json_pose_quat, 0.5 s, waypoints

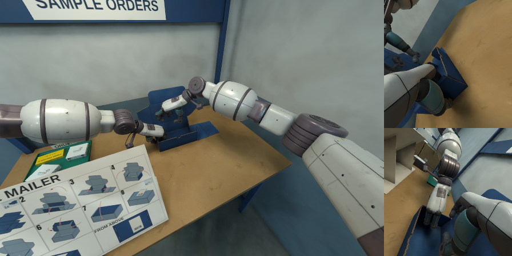R 786 161 138, 9 25 -96, -18 96 23, 28, tips 24 25 135, 24 92 137, 8 55 93. L 738 235 27, 31 15 -94, -45 89 0, 3, tips 21 -48 151, 30 -71 153, 6 -72 153. Base. Head 3 40. Camera 225 4 568, 76 4 -64, 5 -100 0
{"right": {"position": [0.786, 0.161, 0.138], "rotation": [0.058, -0.084, 0.987, 0.121], "gripper": 0.028, "thumb": [0.024, 0.025, 0.135], "index": [0.024, 0.092, 0.137], "middle": [0.008, 0.055, 0.093]}, "left": {"position": [0.738, 0.235, 0.027], "rotation": [0.169, -0.227, 0.958, 0.040], "gripper": 0.003, "thumb": [0.021, -0.048, 0.151], "index": [0.030, -0.071, 0.153], "middle": [0.006, -0.072, 0.153]}, "base": [0.000, 0.000, 0.000], "head": [0.051, 0.698]}

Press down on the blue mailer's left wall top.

{"right": {"position": [0.798, 0.203, 0.122], "rotation": [0.058, -0.167, 0.975, 0.136], "thumb": [0.024, 0.025, 0.134], "index": [0.025, 0.092, 0.135], "middle": [0.008, 0.054, 0.093]}, "left": {"position": [0.738, 0.236, 0.026], "rotation": [0.170, -0.227, 0.958, 0.040], "gripper": 0.000, "thumb": [0.024, -0.069, 0.143], "index": [0.029, -0.057, 0.147], "middle": [0.007, -0.063, 0.149]}}
